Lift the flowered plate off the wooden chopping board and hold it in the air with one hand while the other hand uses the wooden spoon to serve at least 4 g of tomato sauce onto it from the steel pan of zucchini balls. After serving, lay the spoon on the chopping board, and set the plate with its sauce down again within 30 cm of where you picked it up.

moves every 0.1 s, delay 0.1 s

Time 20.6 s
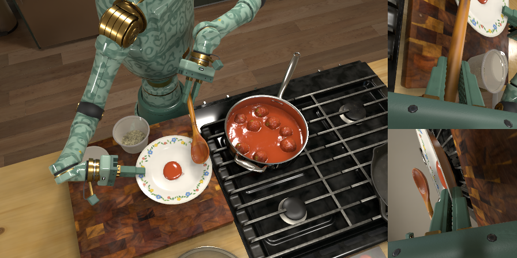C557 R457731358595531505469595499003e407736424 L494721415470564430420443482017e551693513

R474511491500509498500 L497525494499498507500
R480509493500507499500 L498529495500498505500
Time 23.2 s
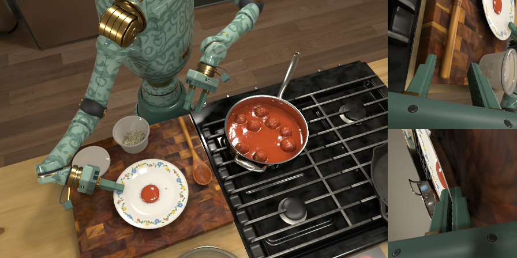C557 R443744353592537488463593505003e408739428 L497736421466561428428434479044e553705522

R501498500500500500510 L501494503500500500505
R501498500500500500521 L503488506500500500510
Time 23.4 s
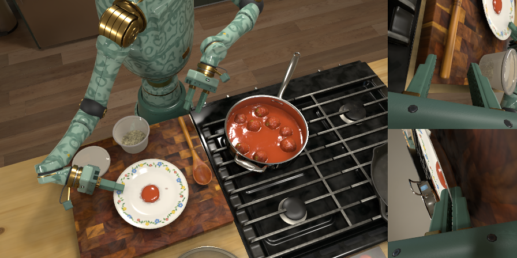C557 R443744353592537488463593505003e408739427 L497736421466561428428434479045e553704522

R502499500 L504484508
R502499500500500500511 L504483509500500501505
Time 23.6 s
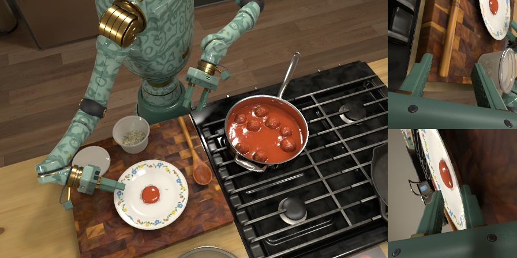C557 R443744352592538488462593505024e408738427 L498733422466561428428434479054e554703523

R502499500 L504482508
L504483507
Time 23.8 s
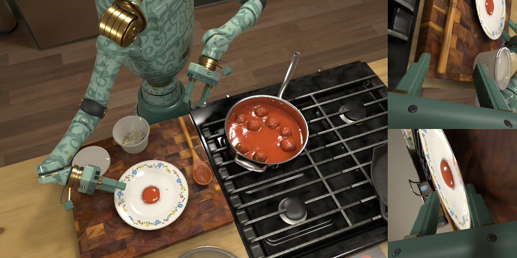C557 R444744352592538488462593505035e409739427 L498730424465561428428434479059e556701524

R496499501 L503488506501500500500
R489498502 L501493504
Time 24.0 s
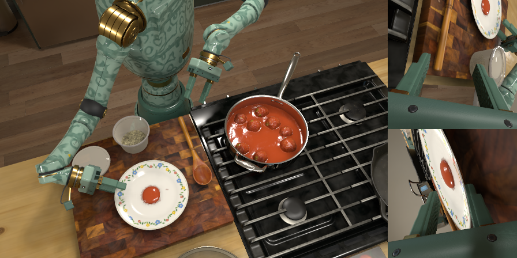C557 R444744352592538488462592505035e409739427 L499726425465560428428434479059e558699525

R482497502
R479495503500500500512 L500499500
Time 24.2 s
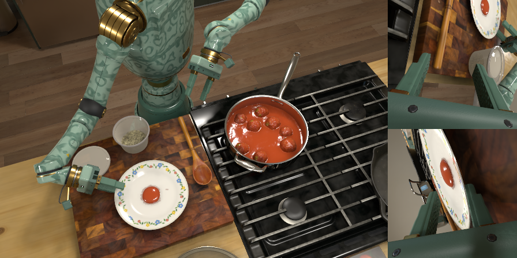C557 R441743353592538488462593505035e406737428 L500724426465561429428434478059e558697525

R478489503
R477482503500500500507
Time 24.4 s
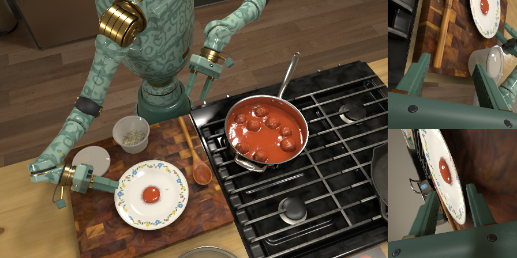C557 R436742353592538488462593505047e402735428 L500724426465561429428434478059e558697525

R478480503
R482481503
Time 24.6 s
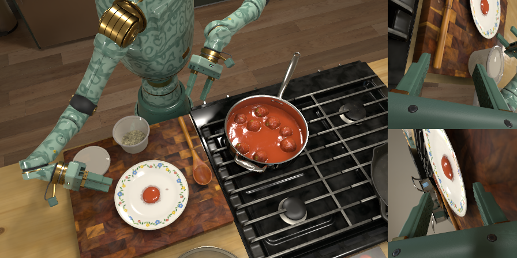C557 R432739354592538488462593505054e400734428 L500724426465561429428434478059e558697525

R490488502
R497496501
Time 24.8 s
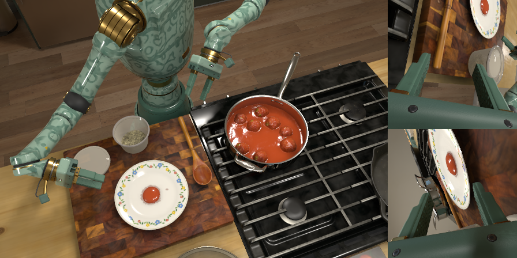C557 R428735354592538488462593505054e396731428 L500724426465561429428434478059e558697525

hold
hold
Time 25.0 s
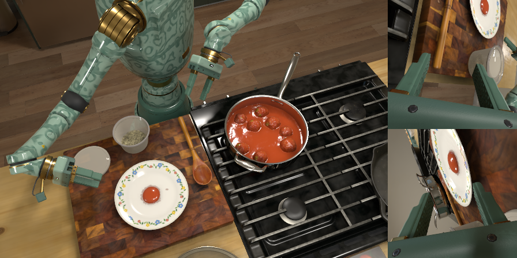C557 R427734354592538488462593505054e395730428 L500724426465561429428434478059e558697525

hold
hold
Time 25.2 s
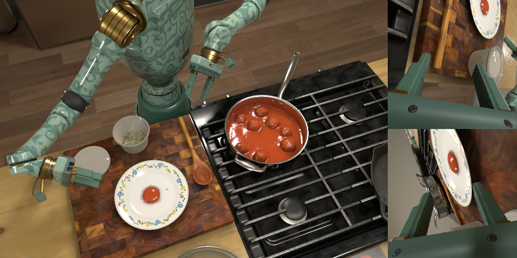C557 R427734354592538488463593505054e395730428 L500724426465561429428434478059e558697525

R500501500
Re504503499
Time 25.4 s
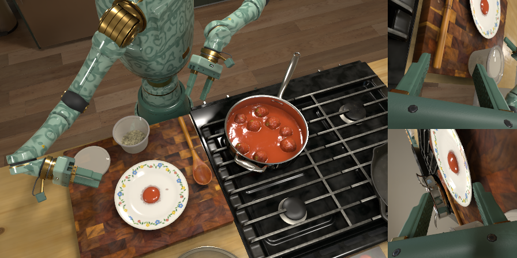C557 R427734354592538488463593505054e395730428 L500724426465561429428434478059e558697525

hold
hold
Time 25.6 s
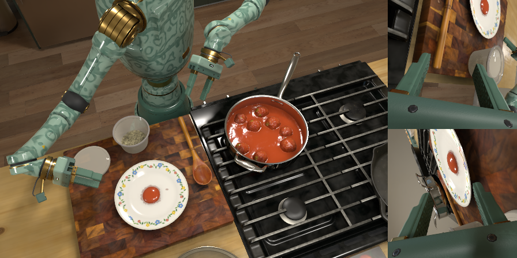C557 R427734354592538488462593505054e396731428 L500724426465561429428434478059e558697525

hold
hold
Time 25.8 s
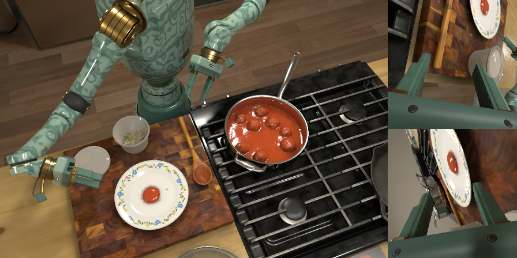C557 R427734354592538488463593505054e396731428 L500724426465561429428434478059e558697525

R499500500
hold
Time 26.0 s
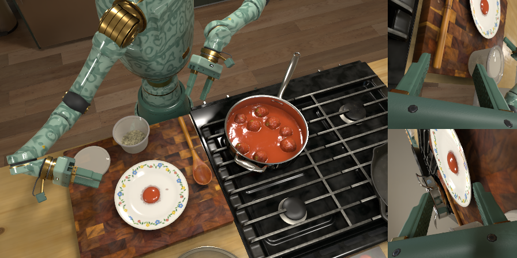C557 R427734354592538488463593505054e396731428 L500724426465561429428434478059e558697525

hold
hold
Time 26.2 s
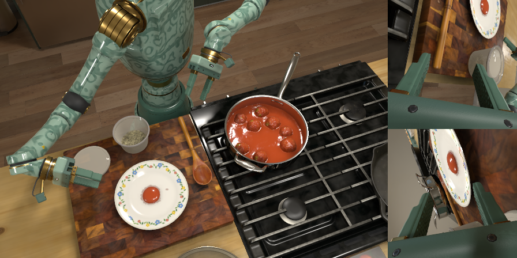C557 R427734354592538488463593505054e396731428 L500724426465561429428434478059e558697525

hold
hold
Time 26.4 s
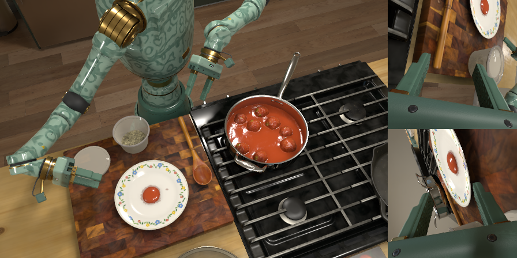C557 R427734354592538488463593505054e396731428 L500724426465561429428434478059e558697525

hold
hold
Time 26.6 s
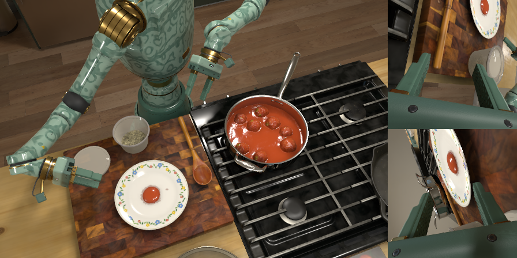C557 R427734354592538488463593505054e396731428 L500724426465561429428434478059e558697525

hold
hold
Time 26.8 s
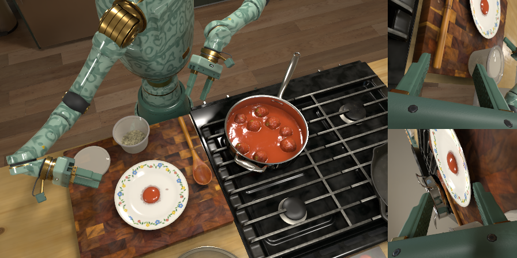C557 R427734354592538488463593505054e396731428 L500724426465561429428434478059e558697525

hold
hold
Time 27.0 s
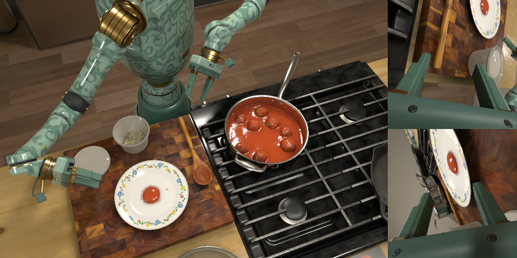C557 R427734354592538488463593505054e396731428 L500724426465561429428434478059e558697525

done
